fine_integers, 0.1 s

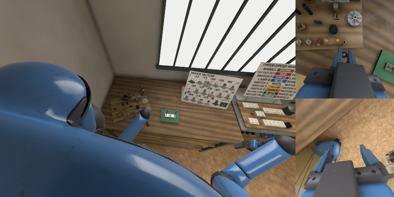R 452 -441 202, 0 0 -100, 0 -100 0, 94. L 415 260 67, 38 28 -88, 59 -81 -1, 20. Base. Head 30 58. Camera 90 35 921, 46 27 -85, 50 -87 0
45172,-44065,20165,31411,0,-11,9400,41474,25968,6697,-27583,-9041,-6910,2016,0,0,0,5234,10115

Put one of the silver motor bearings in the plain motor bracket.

45168,-44085,20156,31415,3,-8,9400,42998,20762,6675,-28019,-8408,-6915,0,13,0,-5,5230,10115
